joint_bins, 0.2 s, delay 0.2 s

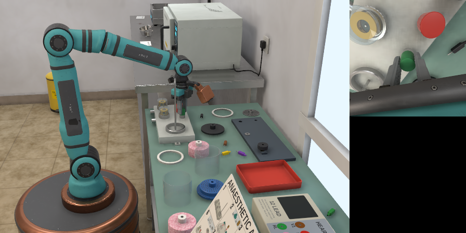R joints -21 -9 121 0 68 53, 509 172 72, 0 0 -100, 53 85 0, 26. Base. Camera 685 -1605 849, -11 90 -41, 99 11 -1

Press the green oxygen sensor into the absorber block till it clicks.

128 129 129 128 126 128 43 128 128 128
